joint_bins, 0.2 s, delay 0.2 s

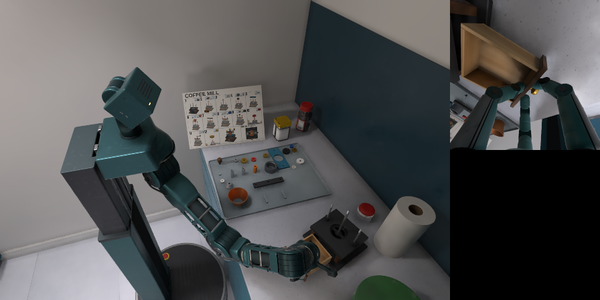R joints 51 50 81 53 -110 148, 481 -308 71, 6 28 -96, -96 -25 -13, 17, tips 0 -8 153, 18 11 153, -18 10 152. Torso joints 592. Base. Camera 191 -666 991, 13 72 -68, 98 -21 -4

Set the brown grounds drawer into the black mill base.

124 128 127 122 131 130 4 128 128 128 128 128 128 128 128 128 128 128 128 128
